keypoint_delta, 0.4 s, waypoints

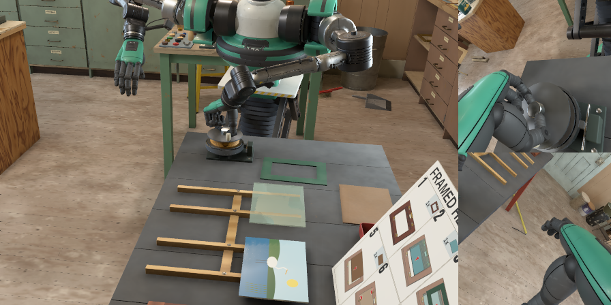R -260 479 1366, 0 100 -1, -2 -1 -100, 96, tips 15 -31 111, 21 125 111, 4 126 113, -13 126 109, -29 121 88. L 1 577 1250, 1 100 1, 57 0 -82, 9, tips 23 -30 107, 18 -63 108, 7 -45 62, -10 -43 55, -22 -42 50. Base. Camera 644, 1 45 89, 100 -3 0

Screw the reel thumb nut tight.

R501500500t499501501m500500500r500500500l500501499 L501499500502501496496501503t500503500i500498500m500500500r500500500l500500500 B500500500
